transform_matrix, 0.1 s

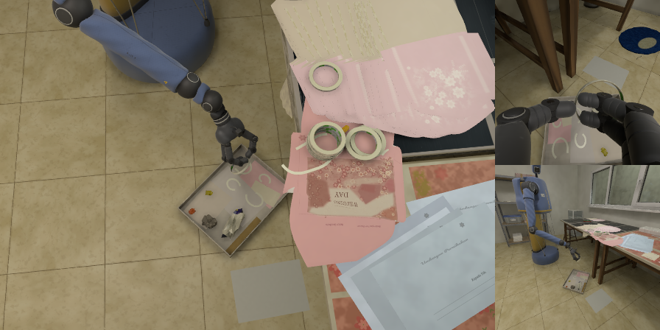R 833 -343 364, 70 -12 -70, -17 -99 0, 3, tips 0 -14 158, 15 10 160, -15 14 160. Camera 1173 -806 1894, -20 28 -94, 78 63 2
matrix: 0.693 -0.166 0.702 0.833 -0.118 -0.986 -0.117 -0.343 0.711 -0.002 -0.703 0.364; gripper: 0.003; thumb: 0.000 -0.014 0.158; index: 0.015 0.010 0.160; middle: -0.015 0.014 0.160

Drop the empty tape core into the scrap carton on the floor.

matrix: 0.725 -0.183 0.664 0.830 -0.136 -0.983 -0.122 -0.346 0.675 -0.002 -0.738 0.311; gripper: 0.000; thumb: 0.000 -0.010 0.156; index: 0.015 0.006 0.158; middle: -0.015 0.012 0.158
